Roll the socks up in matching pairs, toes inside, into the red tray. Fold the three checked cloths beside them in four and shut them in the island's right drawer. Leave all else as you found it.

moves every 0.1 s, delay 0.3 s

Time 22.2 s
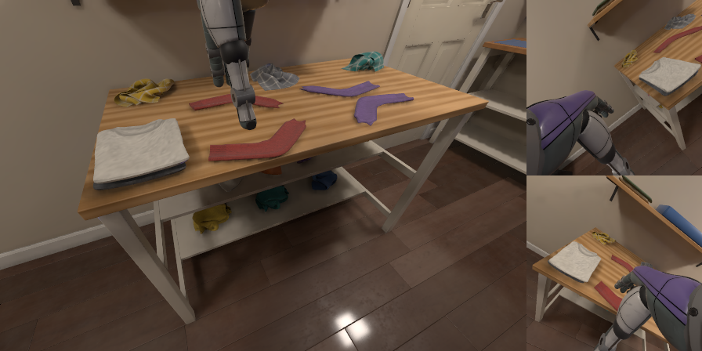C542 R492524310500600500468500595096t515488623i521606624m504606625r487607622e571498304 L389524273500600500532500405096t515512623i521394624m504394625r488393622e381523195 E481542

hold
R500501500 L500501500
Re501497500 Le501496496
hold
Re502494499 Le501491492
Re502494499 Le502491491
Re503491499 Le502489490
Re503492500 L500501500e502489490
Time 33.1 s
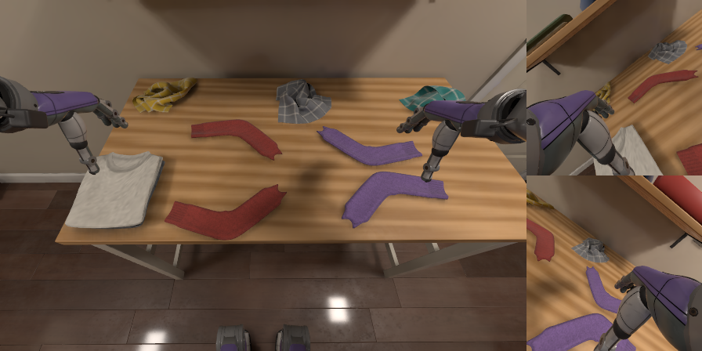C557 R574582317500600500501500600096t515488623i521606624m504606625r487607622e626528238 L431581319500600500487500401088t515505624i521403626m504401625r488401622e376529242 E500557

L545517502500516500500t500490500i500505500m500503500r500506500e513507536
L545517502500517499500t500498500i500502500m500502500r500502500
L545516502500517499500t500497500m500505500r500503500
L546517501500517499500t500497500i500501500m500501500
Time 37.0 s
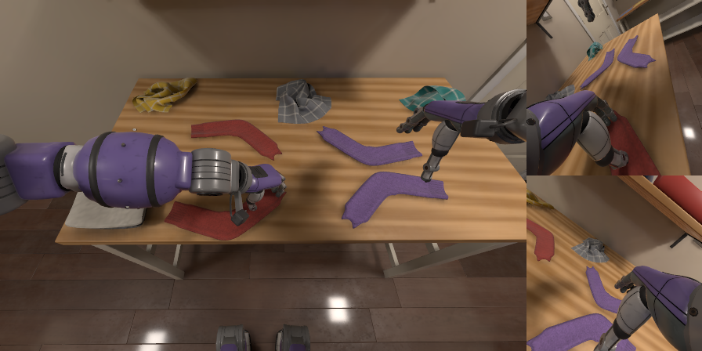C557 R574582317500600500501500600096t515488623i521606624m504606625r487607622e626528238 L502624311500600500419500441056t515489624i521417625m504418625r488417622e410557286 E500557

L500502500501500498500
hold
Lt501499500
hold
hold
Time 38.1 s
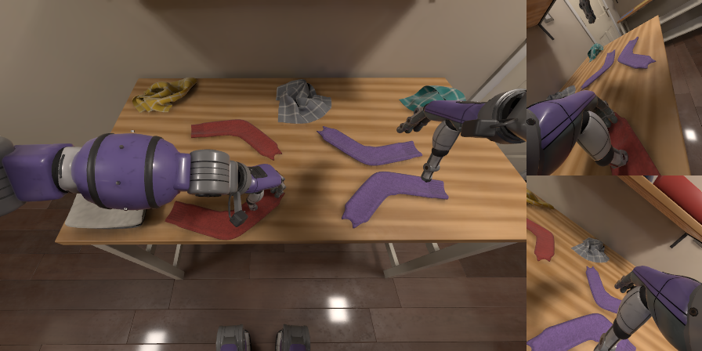C557 R574582317500600500501500600096t515488623i521606624m504606625r487607622e626528238 L502624311501600501419501441049t515487624i521423625m504422625r488422622e409557286 E500557

Lt500495500i500505500m500505500r500505500
Li500505500m500505500r500505500
Lt500495500i500505500m500505500r500505500
Lt500495500i500505500m500505500r500505500
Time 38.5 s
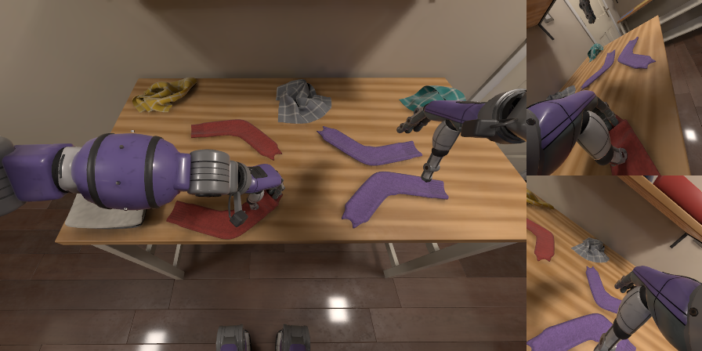C557 R574582317500600500501500600096t515488623i521606624m504606625r487607622e626528238 L502624311501600501419502441040t515484624i521429625m504429625r488428622e409557286 E500557

Lt501495500i500505500m500505500r500505500
Lt501494500i500505500m500505500r500505500
L499502500t501494500i500505500m500505500r500505500
Lt500494500i500505500m500505500r500505500
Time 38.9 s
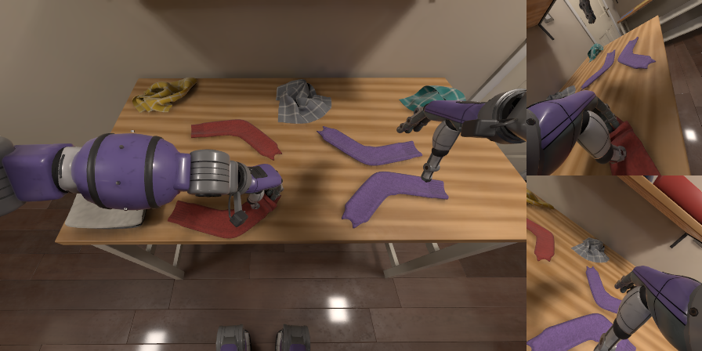C557 R574582317500600500501500600096t515488623i521606624m504606625r487607622e626528238 L502624311501600501419502441030t514480624i521436625m504435625r488435622e409557286 E500557

Lt500494500i500505500m500505500r500505500
L500502500t500494500i500505500m500505500r500505500
Lt500493500i500506500m500505500r500505500
Lt500493500i500506500m500505500r500505500
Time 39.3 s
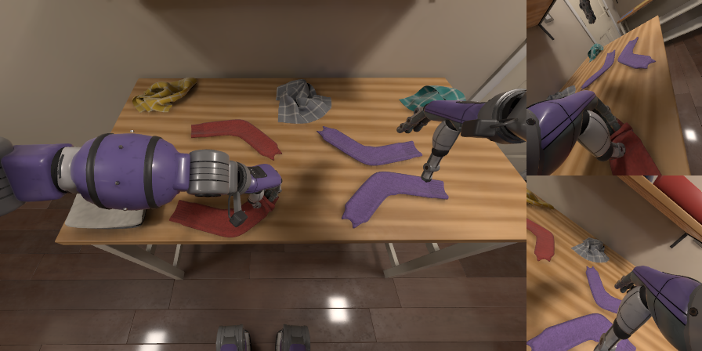C557 R574582317500600500501500600096t515488623i521606624m504606625r487607622e626528238 L502624311501600501419502441018t515475625i521442626m504442625r488441622e409557285 E500557

Lt500493500i500506500m500505500r500506500
Lt501493500i500506499m500505500r500506500
Lt501492499i500505498m500505499r500505500
Lt501495499i500502499m500502499
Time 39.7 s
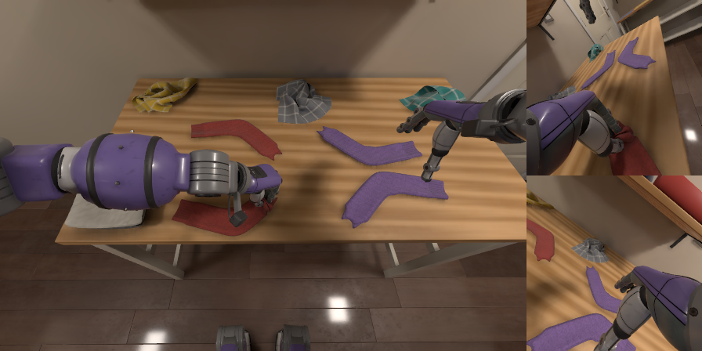C557 R574582317500600500501500600096t515488623i521606624m504606625r487607622e626528238 L502623311501600501419502441005t514468625i521448626m504448626r488448622e409557285 E500557

Lt502483495i499509497m500504498
Lt504471488i498517493m501507496
Lt505462481i497522489m501510494
Li497522489m501510494
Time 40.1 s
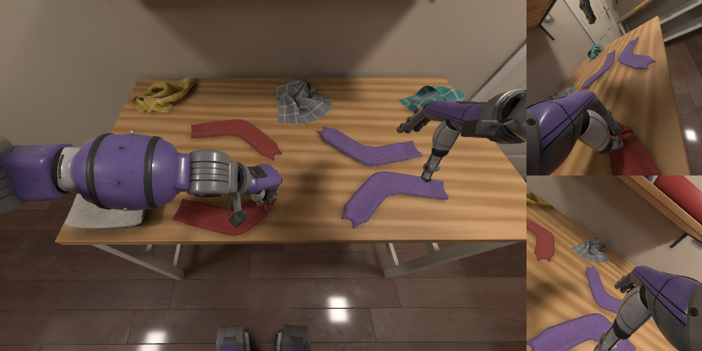C557 R574582317500600500501500600096t515488623i521606624m504606625r487607622e626528238 L502623311501600501419502441001t515466625i521450625m504450625r488453622e409557285 E500557

Lm500510494
hold
Lt505462481m500511494
Lm502509496
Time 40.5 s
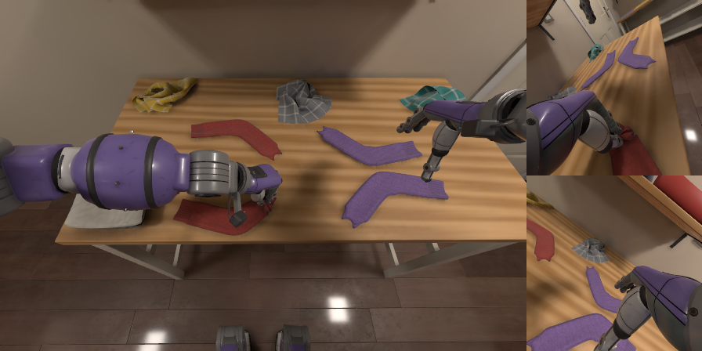C557 R574582317500600500501500600096t515488623i521606624m504606625r487607622e626528238 L502624311502600501419502441000t515465625i522451625m505451625r488453622e409557285 E500557

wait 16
L499495501
L498488502500500501500
L498483503m503509495
L497482502499500501500
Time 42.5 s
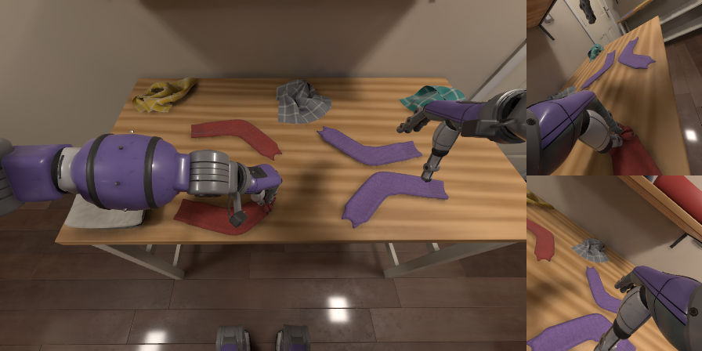C557 R574582317500600500501500600096t515488623i521606624m504606625r487607622e626528238 L502623311502600501419502441000t515464625i522451625m503454624r488453622e409557285 E500557

L494479504498500500500
L490476507497499499500
L489474508497498498500
L488474508497498497500
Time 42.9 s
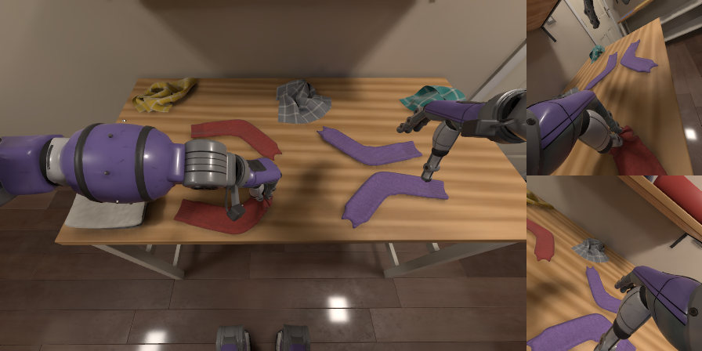C557 R574582317500600500501500600096t515488623i521606624m504606625r487607622e626528238 L501617312500600500419500441000t515464625i522451625m503454624r488453622e407552286 E500557

L488473509497498497500e488478497
L488474509496498498500
L489474508496498498500
L488474508497498498500
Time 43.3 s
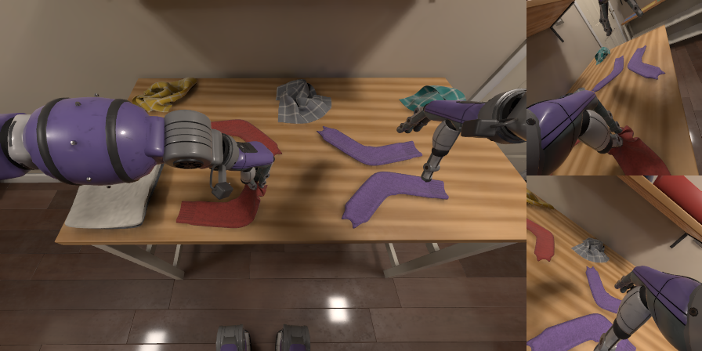C557 R574582317500600500501500600096t515488623i521606624m504606625r487607622e626528238 L496606315504600496421501439000t515464625i522451625m503454624r488453622e402544285 E500557

L488475508497498498500
L487474509497498498500
L484472511497495497500
L480470514497492496500
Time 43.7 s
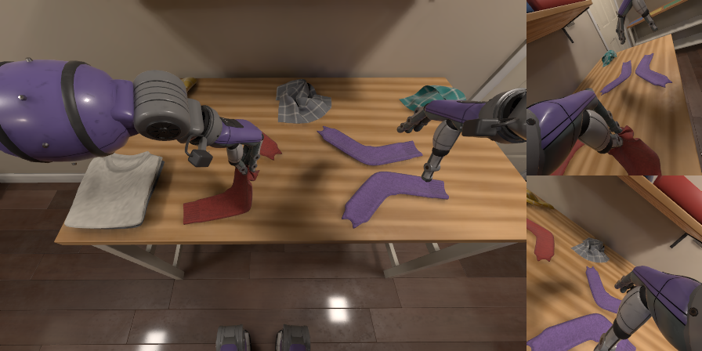C557 R574582317500600500501500600096t515488623i521606624m504606625r487607622e626528238 L491594318507599492422500437000t515464625i522451625m503454624r488453622e398537283 E500557

L478469515496491496500
L478469515496491497500e490485489
L478469515497490497500e491485489
L478470514497490496500e490488488
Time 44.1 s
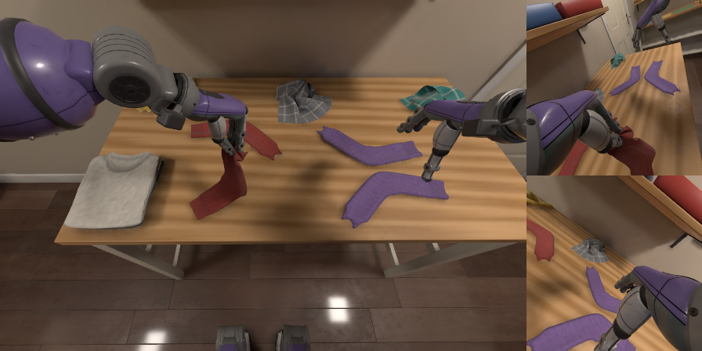C557 R574582317500600500501500600096t515488623i521606624m504606625r487607622e626528238 L484583323513598488428501431000t515464625i522451625m503454624r488453622e393532278 E500557

L478471514497491496500
L478470515497491497500
L478468515497490497500
L479470515497490497500
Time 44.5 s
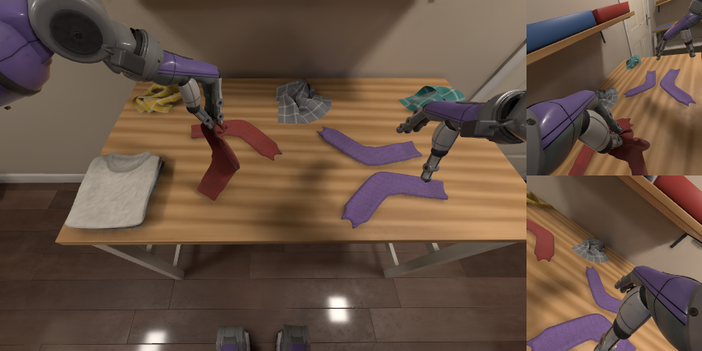C557 R574582317500600500501500600096t515488623i521606624m504606625r487607622e626528238 L475570329520597485438501421000t514464625i522451625m503454624r488453622e389526273 E500557

L481479513498490497500
L484489512499489498500
L485493512499488499500
L485493512500488500500
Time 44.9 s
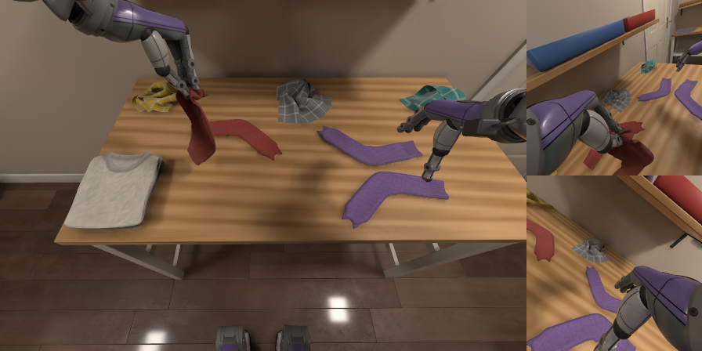C557 R574582317500600500501500600096t515488623i521606624m504606625r487607622e626528238 L467557335527595485450500413000t514464625i522451625m503454624r488453622e387523271 E500557

L485493511500488500500
L485493511500487499500
L486493511500488499500
L486493511500488499500e498494496
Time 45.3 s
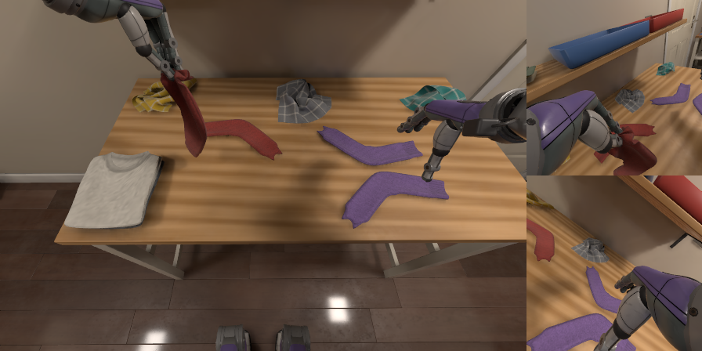C557 R574582317500600500501500600096t515488623i521606624m504606625r487607622e626528238 L460553340530595489465500406000t514464625i522451625m503454625r488453622e386522269 E500557

L486493512500488499500
L487494511500489500500
L491497507500493500500
L497498503500497500500
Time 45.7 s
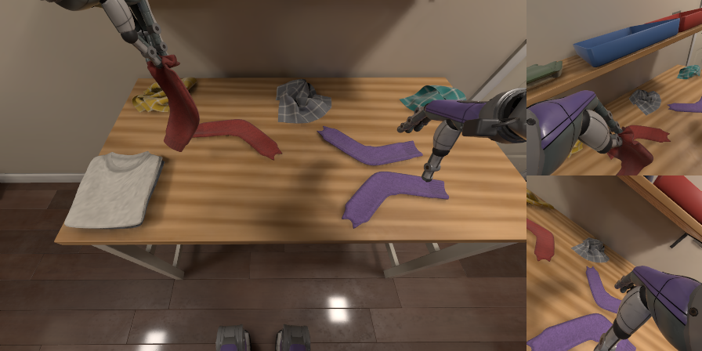C557 R574582317500600500501500600096t515488623i521606624m504606625r487607622e626528238 L454551345533594494483500402000t514464625i522451625m502454625r488453622e386521268 E500557

hold
hold
hold
hold
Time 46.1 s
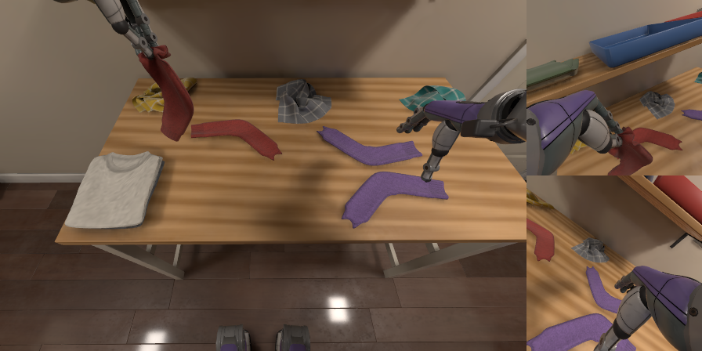C557 R574582317500600500501500600096t515488623i521606624m504606625r487607622e626528238 L451549348534594497491500400000t514464624i522451625m502454625r488453622e386520268 E500557

hold
hold
hold
hold
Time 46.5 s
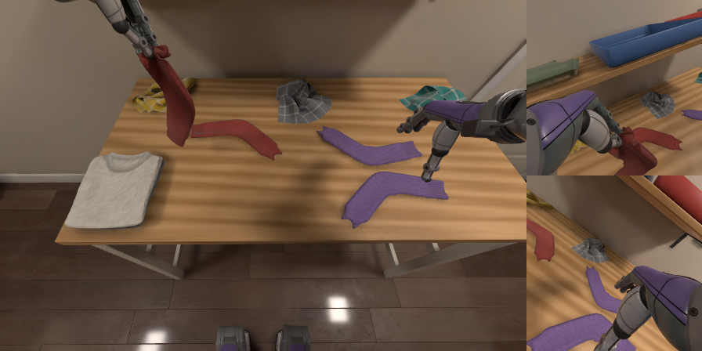C557 R574582317500600500501500600096t515488623i521606624m504606625r487607622e626528238 L451549348534594497491500400000t514464624i522451625m502454625r488453622e386520268 E500557

hold
hold
hold
hold
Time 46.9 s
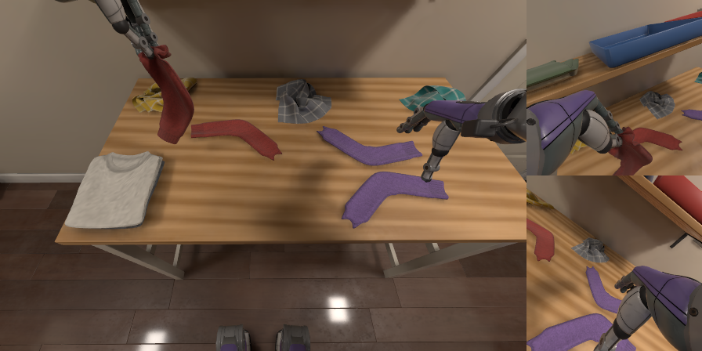C557 R574582317500600500501500600096t515488623i521606624m504606625r487607622e626528238 L452549348534594497491500400000t514464624i522451625m502454625r488453622e386520268 E500557

hold
hold
hold
hold
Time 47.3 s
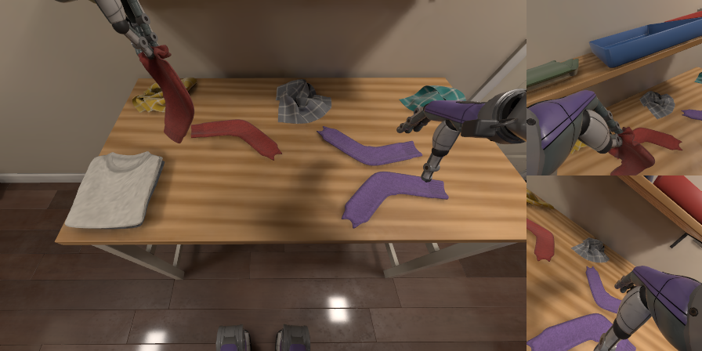C557 R574582317500600500501500600096t515488623i521606624m504606625r487607622e626528238 L452549348534594497491500400000t514464624i522451625m502454625r488453622e386520268 E500557

hold
hold
hold
hold
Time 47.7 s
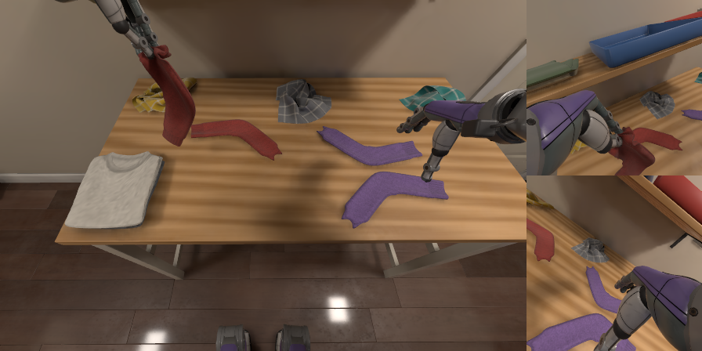C557 R574582317500600500501500600096t515488623i521606624m504606625r487607622e626528238 L452549348534594497491500400000t514464624i522451625m502454625r488453622e386520268 E500557

hold
hold
hold
hold
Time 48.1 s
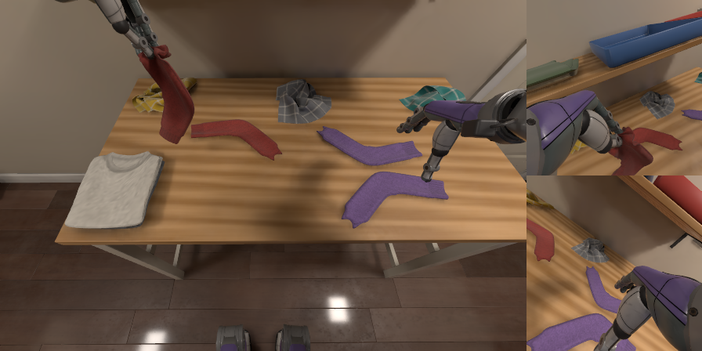C557 R574582317500600500501500600096t515488623i521606624m504606625r487607622e626528238 L452549348534594497491500400000t514464624i522451625m502454625r488453622e386520268 E500557

hold
hold
hold
hold
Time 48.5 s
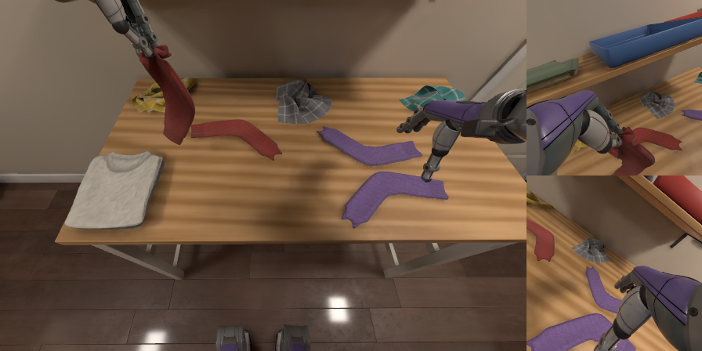C557 R574582317500600500501500600096t515488623i521606624m504606625r487607622e626528238 L452549348534594497491500400000t514464624i522451625m502454625r488453622e386520268 E500557

hold
hold
hold
hold
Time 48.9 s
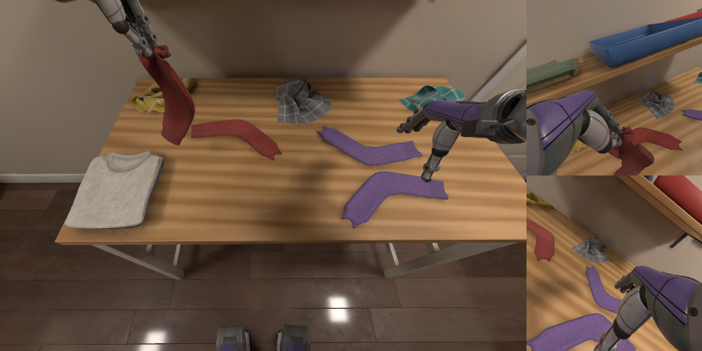C557 R574582317500600500501500600096t515488623i521606624m504606625r487607622e626528238 L452549348534594497491500400000t514464624i522451625m502454625r488453622e386520268 E500557

hold
hold
hold
hold
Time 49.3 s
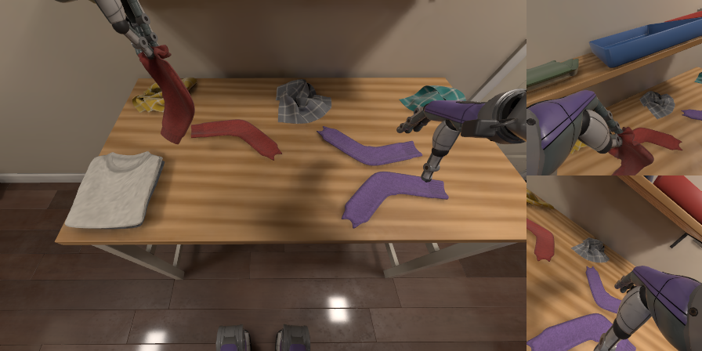C557 R574582317500600500501500600096t515488623i521606624m504606625r487607622e626528238 L452549348534594497491500400000t514464624i522451625m502454625r488453622e386520268 E500557

hold
hold
hold
hold
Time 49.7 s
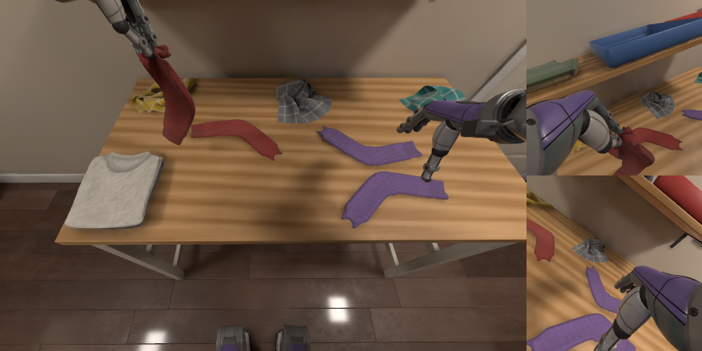C557 R574582317500600500501500600096t515488623i521606624m504606625r487607622e626528238 L452549348534594497491500400000t514464624i522451625m502454625r488453622e386520268 E500557

R485506509500495500500t500504501i500497501m500496500r500496500 L494500497500495500500
R470511518500490500500t500509501i500491501m500491500r500491500 L488500495500490500500
R462514522500488499500t500511501i500489501m500488500r500488500 L485500495500488500500
R461514523500488500500t500513500i500488500m500488500r500488500e486498545 L486500495500488500500i496522489
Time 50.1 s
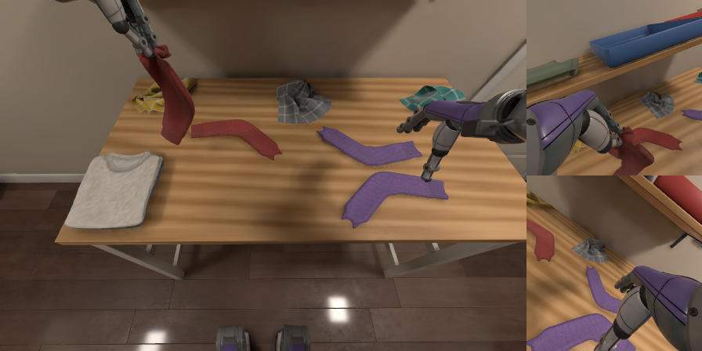C557 R574582317500600500500500600096t515488623i521606624m504606625r487606622e626528240 L451549348534594497491500400000t514464624i522451625m502454625r488453622e385521267 E500557

R462514522500488500500t500512500i500489500m500488500r500488500e484497543 L486500494500488500500
R463513522501488500500t500512500i500489500m500488500r500488500e481500541 L487500494500488500500
R463514522501488500500t500513500i500489500m500488500r500488500e480503538 L486501494499488500500
R462514522500488501500t500512500i500489500m500488500r500488500e478503537 L486500495499488500500
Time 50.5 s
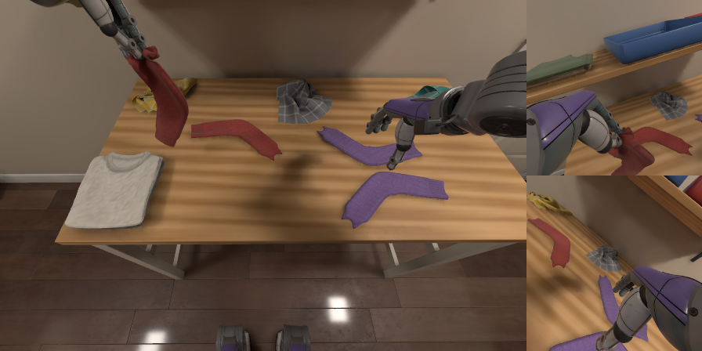C557 R558588327500600499483501599073t515503624i521591626m504592625r488592622e620527259 L446549346534594503509500400000t514464624i522451625m502453625r488453622e383521262 E500557

R463514522500488501500t500510500i500488500m500488500r500488500e476503535 L486500495500488500500
R463514522501488500500t500509500i500489500m500490500r500495500 L486500495500488500500
R462514522501488500500t500502500i500494500m500495500r500495500 L487500494500488500500
R463514521500489500500t500503500i500497500m500497500r500496500 L487500495500488500500t506463482
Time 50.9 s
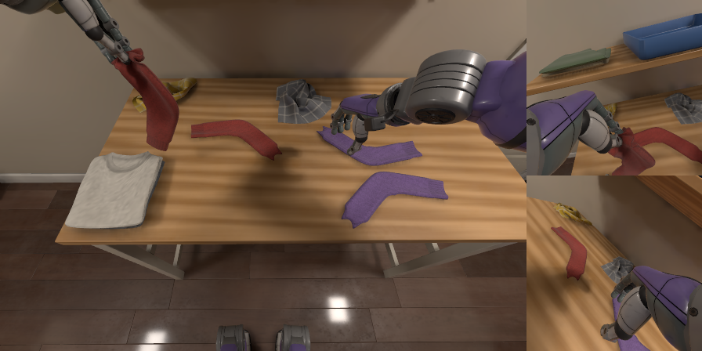C557 R542594336500600499466501594043t515518624i521576626m504576625r488576622e611528275 L440549344533594508526500403000t514464624i522451625m502453625r488453622e381521259 E500557

R470514517500491501500i500498500 L494500498500489501500
R477514513501493501500t500508498i500495498m500497499 L500500501500488500500
R481515511501494501500t500501500i500499500m500499500 L505500502500488500500
R481515511501494500500t500500501i500502500e482505513 L505500502500488500500
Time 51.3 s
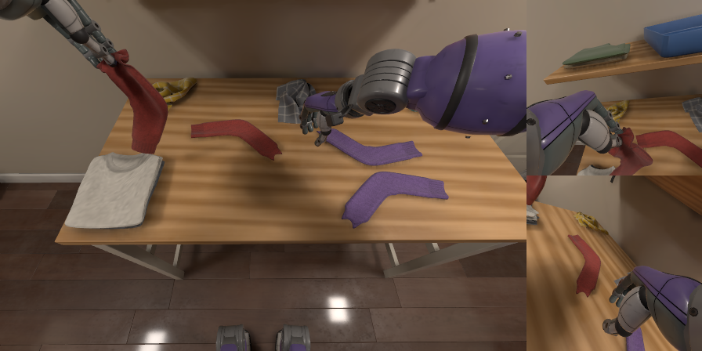C557 R527600345501600499451501587029t515524625i521568626m504568625r488568622e600531287 L434549342531594515542500409000t513463624i522451625m502453625r488453622e380521257 E500557

R481515511501494500500t500498501e481505513 L505500502500488500500
R481514511501494501500i500501500m500501500e482506511 L504500503500488500500
R482515510501494501500 L505500503500488501500
R481514510501494501500 L505500503500488501500
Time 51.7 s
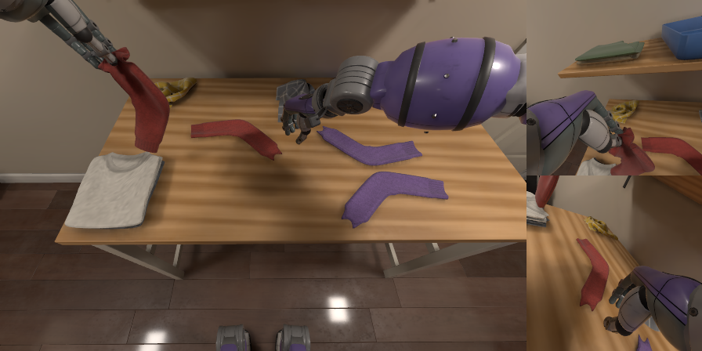C557 R518606350500600500443500582026t515526625i521567625m504567625r488568622e592533293 L436549343528594520557500418000t513463625i522451625m502453625r488453622e382520262 E500557

R481515510501494500500 L505501502499488500500
R481515511501494500500 L504500502499488500500e509494514
R480515511501494500500 L505500503500488500500e510494513
R482514510501495501500 L505500503500489500500e510495513
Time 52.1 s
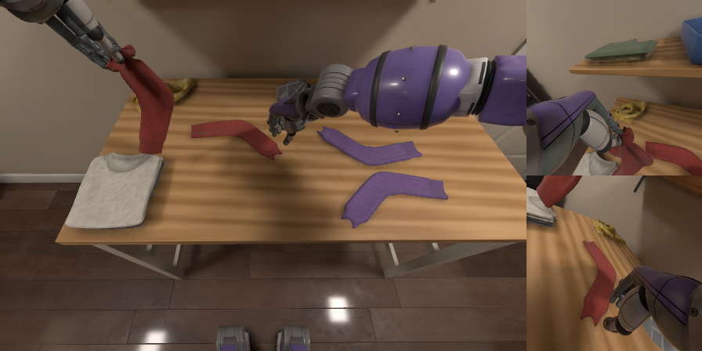C557 R510612354499600501436499577026t515526625i521567625m504568625r488568622e584537297 L437550344524594524571500429000t513463624i522451625m502453625r488453622e386519268 E500557

R489511507501497501500 L503500502500493500500
R496511502500499500500
R500510500
R500509500
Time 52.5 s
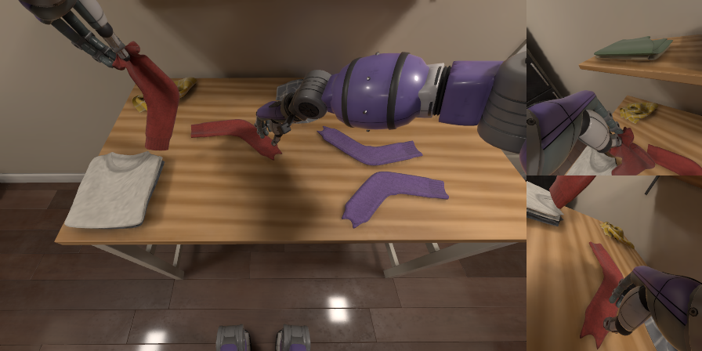C557 R503618358498600502430498572026t515526625i521567625m504568625r488568622e576541300 L439549345520594528581500441000t513463624i522451625m502453625r488453622e390516273 E500557

R500509500
R500508500
R500505500
hold
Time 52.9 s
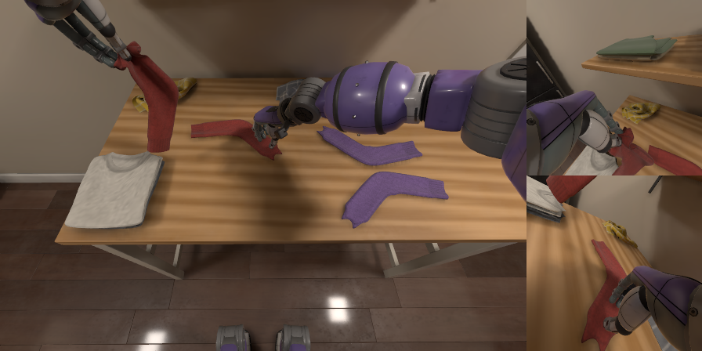C557 R503622358499600502430498571026t515526625i521567625m504568625r488568622e574543300 L439549345520594528582500442000t513463624i522451625m502453625r488453622e390516273 E500557

L500500500
Rt500501500
R501502499
R505502494
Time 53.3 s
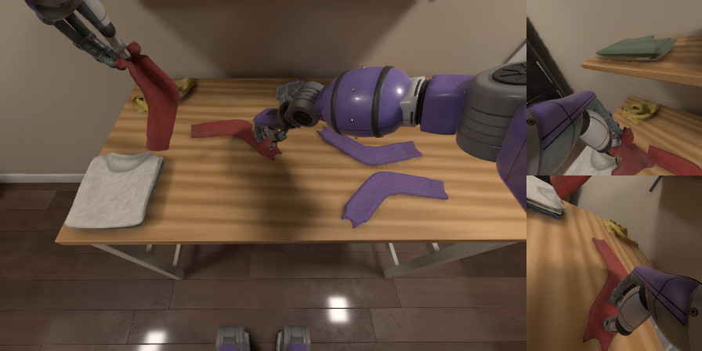C557 R502623358499600502430498571027t515526625i521567625m504568625r488568622e574544300 L439549345520594528582500442000t513463624i522451625m502453625r488453622e390516273 E500557

R510502488500501500500
R513502484500502500500t500499500e518498493
R513502483500502500500
R513502483500502500500t500497500
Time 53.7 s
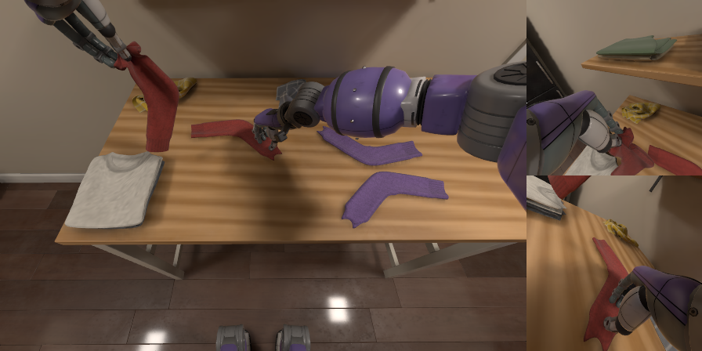C557 R504623357499600502430498571024t515528624i521567625m504568625r488568622e577544299 L439549345520594528582500442000t513463624i522451625m502453625r488453622e390516273 E500557

R513502483t500497500
R513501483499502500500
R513501484t500496501
R512501484500502500500
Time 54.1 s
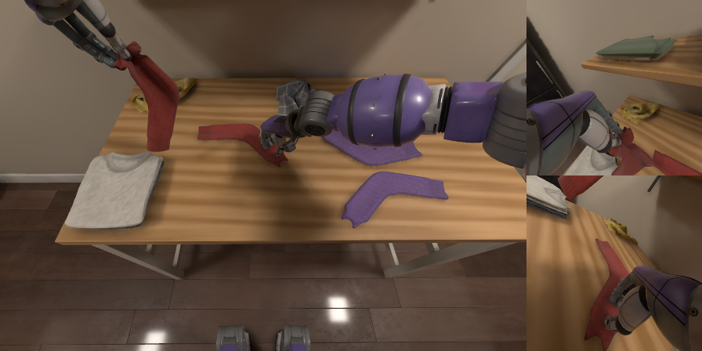C557 R509624350499600502432497573024t515529624i521567625m504568625r488568622e584544295 L439549345520594528582500442000t513463624i522451625m502453625r488453622e390516273 E500557

R512501483500502500500
R512502483
R513502484500501500500
R513502484500502500500
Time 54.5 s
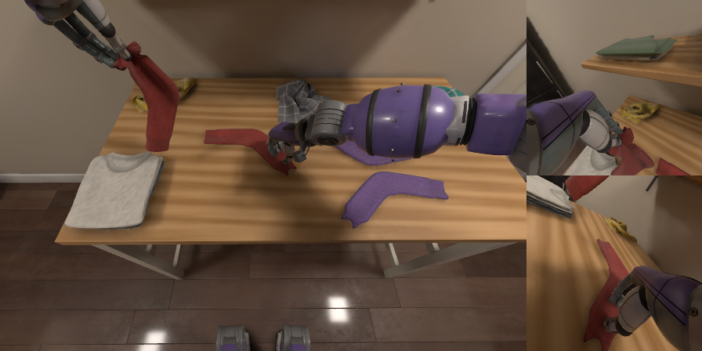C557 R514623344499600502434497575026t515526624i521567625m504568625r488568622e591545291 L439549345520594528582500442000t513463624i522451625m502453625r488453622e390516273 E500557

R513502483499502500500
R513502483499502500500
R512501484
R512501484500502500500e512499489
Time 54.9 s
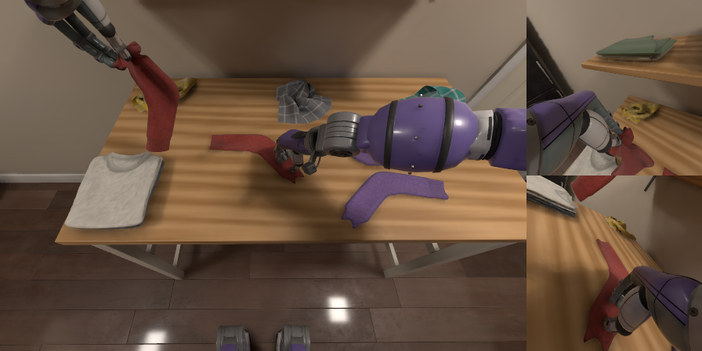C557 R519623337498600502436497576026t515526624i521567625m504568625r488568622e597546286 L439549345520594528582500442000t513463624i522451625m502453625r488453622e390516273 E500557

R513502484500502500500
R513502484500502500500t501498501
R512501485
R508501490
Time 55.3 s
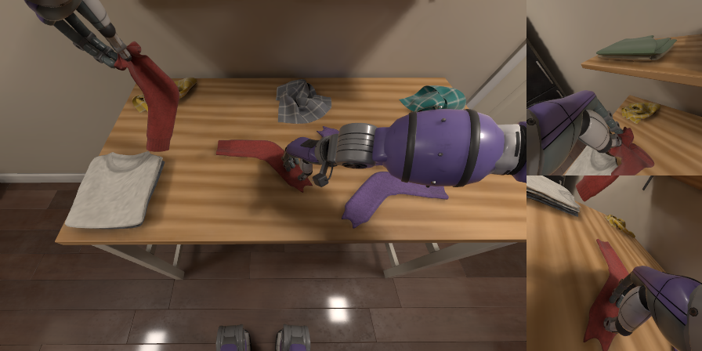C557 R523623331498600502437497578026t515526624i521567625m504568625r488568622e603546281 L439549345520594528582500442000t513463624i522451625m502453625r488453622e390516273 E500557

R503502495t500497500
hold
hold
R501492500
